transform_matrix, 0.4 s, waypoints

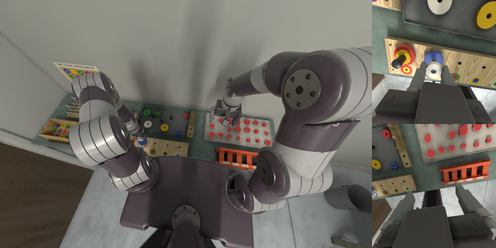R 345 -105 319, 0 0 -100, 0 -100 0, 94. L 285 339 95, 0 0 -100, 0 -100 0, 36. Base. Camera 6 11 874, 47 7 -88, 16 -99 0
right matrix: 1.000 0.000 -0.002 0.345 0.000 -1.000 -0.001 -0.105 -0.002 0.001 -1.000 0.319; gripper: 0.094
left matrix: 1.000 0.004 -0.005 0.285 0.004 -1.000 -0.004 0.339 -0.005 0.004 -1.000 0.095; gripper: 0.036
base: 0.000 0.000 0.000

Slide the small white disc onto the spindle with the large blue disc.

right matrix: 1.000 0.000 -0.001 0.345 0.000 -1.000 -0.001 -0.106 -0.001 0.001 -1.000 0.319
left matrix: 1.000 0.004 -0.002 0.283 0.004 -1.000 -0.003 0.338 -0.002 0.003 -1.000 0.081; gripper: 0.000
base: 0.000 0.001 0.000
